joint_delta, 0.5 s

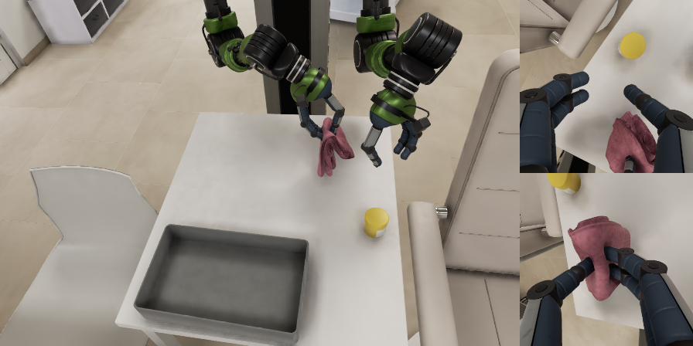R joints -32 10 113 38 -76 126, 486 131 150, 26 29 -92, 0 -95 -30, 7, tips 0 -19 145, 12 4 147, -12 6 147. L joints 12 17 113 35 -104 123, 575 270 171, 14 9 -99, 53 -85 0, 40, tips 0 29 146, 12 -28 147, -12 -28 147. Torso joints 603. Base. Camera 1142 146 765, -63 -18 -75, -15 98 -11

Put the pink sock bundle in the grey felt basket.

R541536473519482491493t500527488i500478488m500479489 L492499496500513504532t500519500i500481500m500481500 B500500500
